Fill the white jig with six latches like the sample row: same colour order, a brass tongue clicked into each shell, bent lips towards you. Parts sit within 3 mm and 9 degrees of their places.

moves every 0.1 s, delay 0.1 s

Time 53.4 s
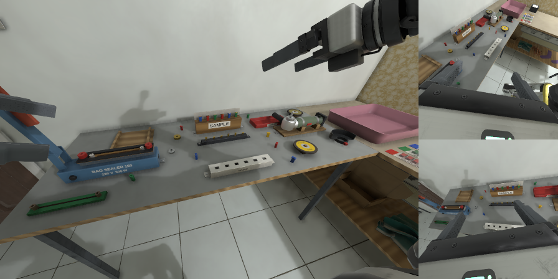C536 R541513337449549571584510553110e621531277 L442527294566552554559508420110e382560234 E481536

hold
R500498500 L500498500
R500492500e500492500 L500492500e500492500
R500484500e500484501 L500483500e500483500
R500477500e501475498 L500477500e500477501
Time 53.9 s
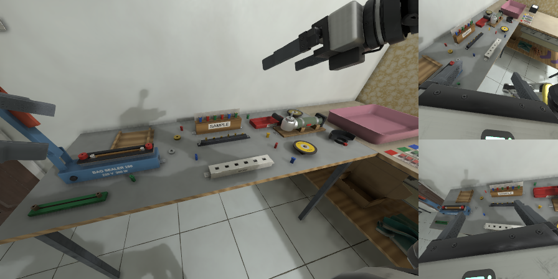C536 R541513337449549571584510553110e621531277 L442527294566552554559508420110e382561235 E481536

R500474500e502468494 L500475500e500476503
R500475500e501472496 L500476500e500477502
R500478500e500477499 L500478500e500478500
R500480500e500481501 L500479500e500479499
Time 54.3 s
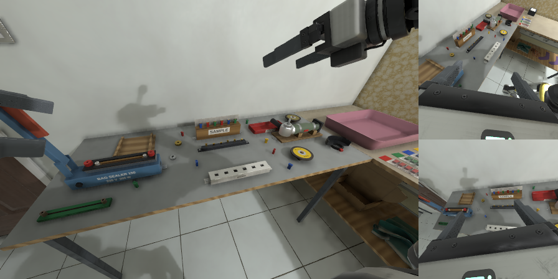C536 R541512337449549571584510553110e622528275 L442526294566552554559508420110e382560236 E481536

R500478500e500479501 L500478500e500478500
R500479500e499480502 L500479500e500479499
R500484500e498488506 L500484500e500482497
R499491500e498497508 L500491500e500490496
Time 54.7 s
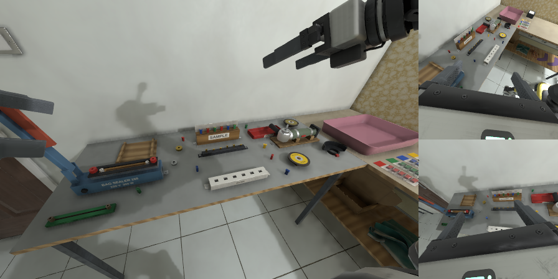C536 R541512337450549571584510553110e622529275 L442526294566552554559508420110e382560235 E481536

Re499500504
R500500500 L500500500
hold
hold
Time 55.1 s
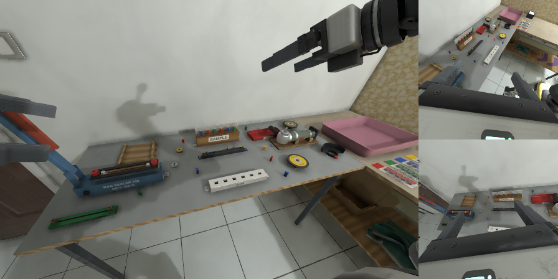C536 R541513337449549571584510553110e621531277 L442528294566552554559508420110e382560234 E481536

hold
B501500497
B503500490
B505500479
B508500468
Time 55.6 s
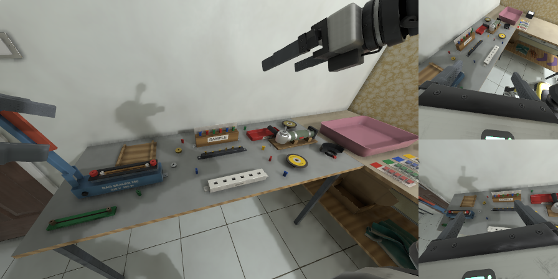C536 R541513337449549571584510553110e621531277 L442527294566552554559508420110e382560235 E481536

R501500500 L501500501 B510500458
B513499450
R501500500 B515499442
B516499435
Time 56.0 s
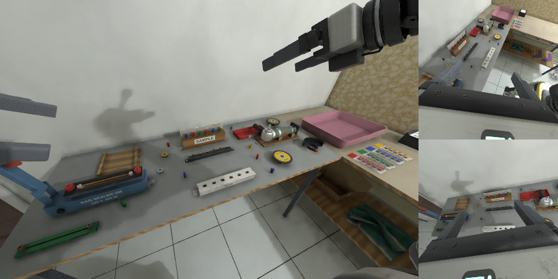C536 R541513337449549571584510553110e622531276 L442527294566552554559508420110e382560238 E481536

B517499429
B519499425
R501500500 B520499422
L500500501 B520498420
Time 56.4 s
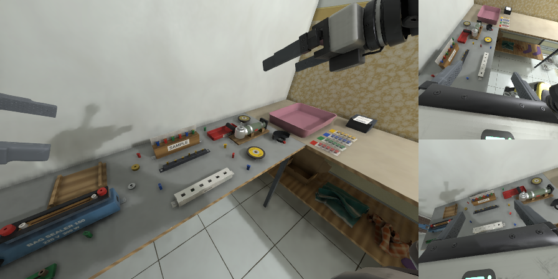C536 R541513337449549571584510553110e622532276 L442527294566552554559508420110e382560239 E481536

B520498420
B520498421
B519499424
B518499429
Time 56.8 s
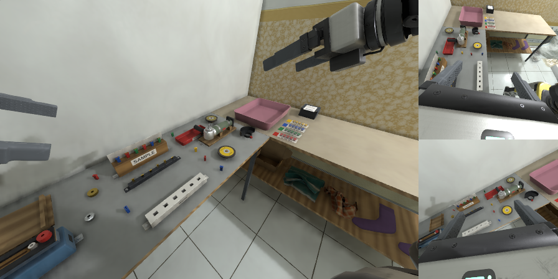C536 R541513337449549571584510553110e621532278 L442527294566553554559508420110e382560235 E481536

B516499435
R500500500 B514499441
B513499449
B511500458
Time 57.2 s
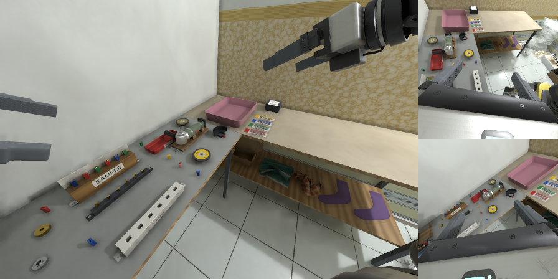C536 R541513337449549571584510553110e622532276 L442527294566553554559508420110e382560238 E481536

B508500467
R499500500 L499500499 B505500477
B503500488
R499500500 L499500499 B502500499
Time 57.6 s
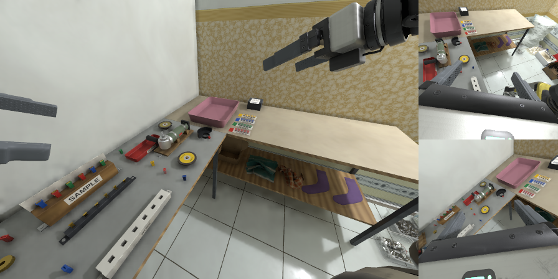C536 R541513337449549571584510553110e621532278 L442527294566553554559508420110e382560235 E481536

B503500511
B506500522
L500500500 B510500533
R498501501 L499500500 B514501543
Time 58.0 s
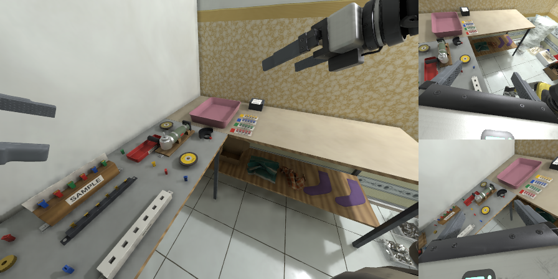C536 R541513337449549571584510553110e621531278 L442527294566552554559509420110e382560235 E481536

B517501553
B519501561
B521501567
B523501572
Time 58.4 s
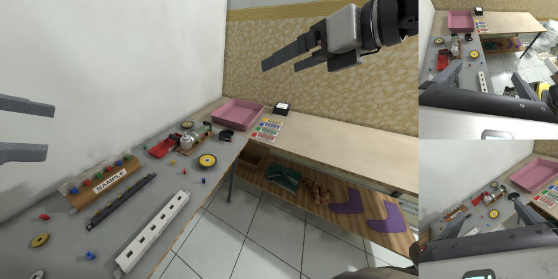C536 R540513337449549571584510553110e621530277 L441527294566552554559508420110e382560234 E481536

R499499501 B524502576
B525502579
L499500499 B525502579
B524502577
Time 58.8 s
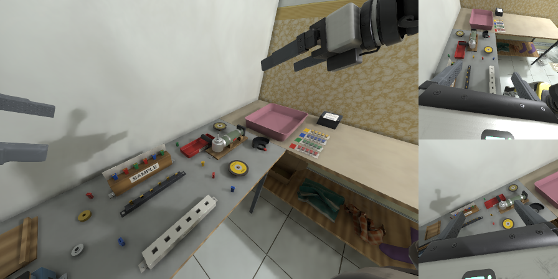C536 R540513338449549571584510553110e619529281 L441527294566552554559508420110e381560232 E481536

R500500499 B523502574
B521501570
B519501564
L501500500 B517501556
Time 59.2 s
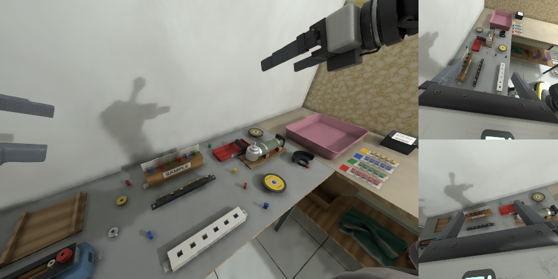C536 R540513337450549571584510553110e622529276 L441527293566552554559508420110e382560234 E481536

B515501546
B512500537
R501500500 B508500526
R502500499 L501499500 B504500515
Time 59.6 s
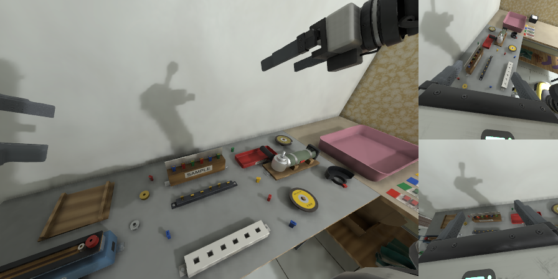C536 R540513337450549571584510553110e622529276 L441527294566552554559508420110e382560234 E481536

R502499499 L501500500
L501500500
hold
hold
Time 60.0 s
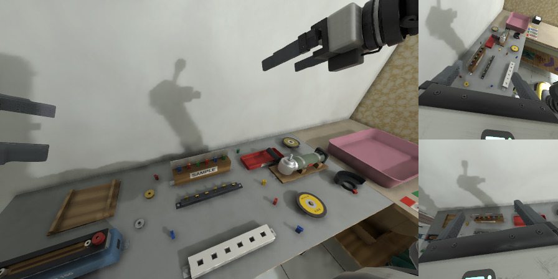C536 R541513337449549571584510553110e621531277 L442527294566552554559508420110e382560234 E481536

hold
E504505
E520524
E541549
E553564
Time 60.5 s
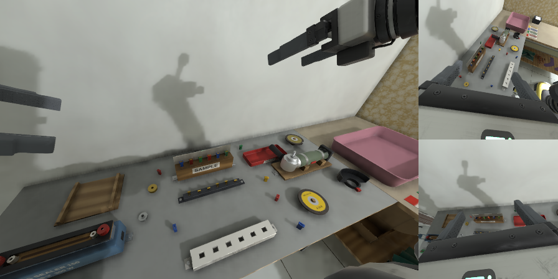C539 R545512336452549573586510549110e623530272 L444526297568552551556508417110e382559240 E483539

E547556
hold
hold
hold
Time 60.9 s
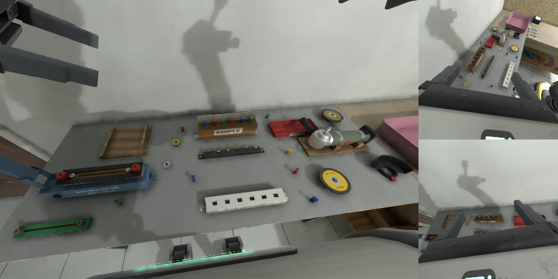C551 R563508329466549580594510534110e629525253 L457522308576552539541508409110e386554263 E493551

hold
hold
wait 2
R501500501499497496500 L498508498493507499500
R502500503497494493500 L495516495486514497500
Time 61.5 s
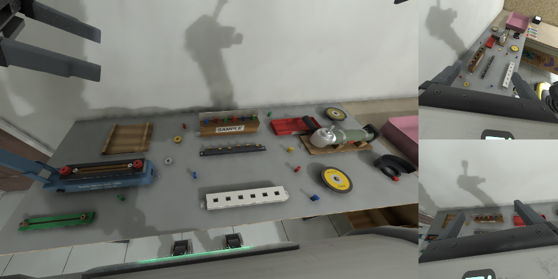C552 R565507329467549581594510532110e629525251 L458521309576552538539508408110e387554265 E494552

R503500508494491491500 L492522493479519492500
R502501513493488490500 L490523493474521486500
R497502517494483492500 L489519494471520478500
R493505518494480496500 L488514497471516472500
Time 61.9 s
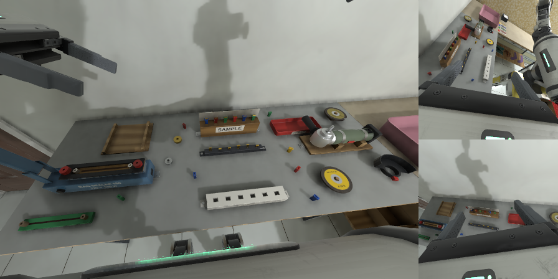C552 R566508333463561570588500547110e628508244 L455531306590544495509472404110e390560265 E494552

R491508517496478500500 L487509501473509468500
R489511514499476503500 L485505506474502466500
R491514511503476507500 L484502512473494466500e519536474
R494515508506478510460 L482501518472488468460
